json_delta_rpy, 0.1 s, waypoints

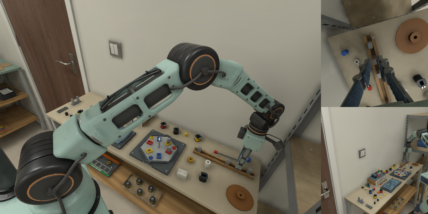R 632 -171 895, 0 0 -100, -93 -37 0, 22. Base. Camera 58 -297 1467, 54 63 -56, 78 -62 6

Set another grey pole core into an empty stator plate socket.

{"arm": {"position": {"x": 0.0, "y": 0.0, "z": -8.0}, "rotation": {"roll": -0.1, "pitch": 0.1, "yaw": 0.0}}}
